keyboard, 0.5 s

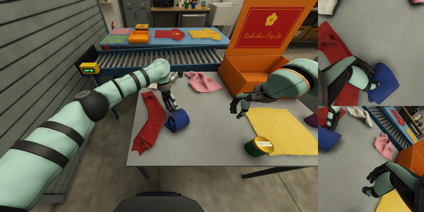R 315 356 255, 0 95 -31, 0 31 95, 20, tips 13 23 105, 18 56 105, 4 56 105. L 77 420 328, 51 52 -68, 31 -85 -42, 20, tips 13 -23 105, 17 -56 105, 4 -56 105. Base. Head 0 36. Camera 475, 0 77 64, 100 0 0

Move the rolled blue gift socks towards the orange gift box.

R> x1 L> a9 r26 w14 i10 e4 j7
